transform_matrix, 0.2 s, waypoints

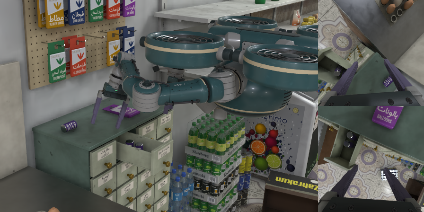R 340 -25 169, 8 15 -99, 32 -94 -12, 80. L 395 306 199, 20 20 -96, 59 75 28, 80. Camera -475 1342 752, 50 -80 -34, -84 -54 4
right matrix: 0.944 0.320 0.076 0.340 0.307 -0.940 0.148 -0.025 0.119 -0.116 -0.986 0.169; gripper: 0.080
left matrix: -0.779 0.594 0.200 0.395 0.626 0.753 0.204 0.306 -0.029 0.284 -0.958 0.199; gripper: 0.080

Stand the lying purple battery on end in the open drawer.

right matrix: 0.944 0.321 0.076 0.340 0.307 -0.940 0.149 -0.025 0.119 -0.117 -0.986 0.169
left matrix: -0.546 0.780 0.306 0.426 0.833 0.466 0.299 0.301 0.091 0.418 -0.904 0.195
